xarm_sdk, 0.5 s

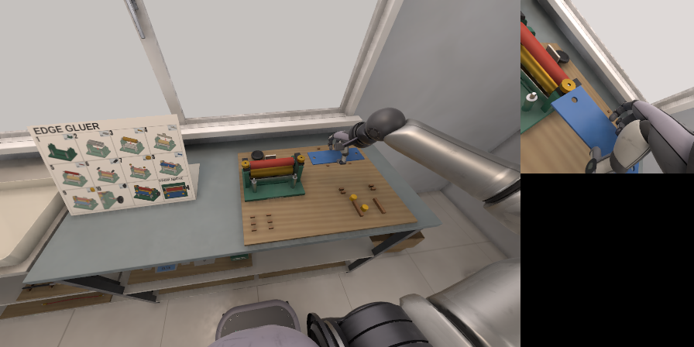R 505 -314 942, -1 0 -100, 100 -1 -1, 32, tips 13 9 93, 13 70 92, 5 38 53, -9 36 47. Base. Head -8 49. Camera 128 -14 1331, 65 -10 -75, -15 -99 0
arm.set_servo_cartesian([504.7, -313.6, 942.5, -179.3, -0.1, 89.4])
arm.set_gripper_position(342)
arm.move_thumb(13.4, 8.9, 92.6)
arm.move_index(13.3, 69.6, 92.3)
arm.move_middle(5.5, 38.2, 53.0)
arm.move_ring(-8.7, 36.2, 46.7)
base.move(0.0, 0.0, 0.0)
head.move(-8.5, 48.6)

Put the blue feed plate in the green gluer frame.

arm.set_servo_cartesian([496.0, -198.0, 956.9, -178.9, -0.7, 89.4])
arm.set_gripper_position(180)
arm.move_thumb(13.4, 22.6, 89.6)
arm.move_index(14.8, 56.5, 88.3)
arm.move_middle(5.5, 38.3, 52.8)
arm.move_ring(-8.7, 36.2, 46.6)
